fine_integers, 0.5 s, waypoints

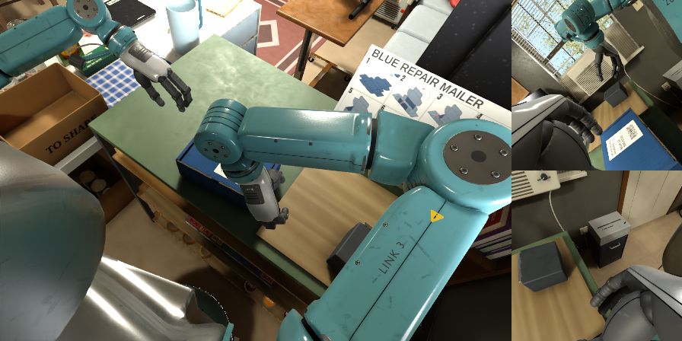R 365 -196 213, 59 -29 -75, -80 -34 -49, 47, tips 15 16 124, 21 78 125, 4 77 125. L 494 107 217, -4 -34 -94, 11 93 -34, 51, tips 15 -14 124, 21 -80 125, 4 -80 125. Base. Camera 108 -182 720, 50 9 -86, 32 -94 9
36473,-19640,21250,-22430,17153,-10358,4677,1486,1588,12411,2133,7782,12519,401,7749,12523,49431,10670,21650,-1858,-30724,5397,5147,1462,-1368,12405,2094,-8025,12520,365,-8005,12521,0,0,0

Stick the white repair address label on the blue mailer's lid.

done
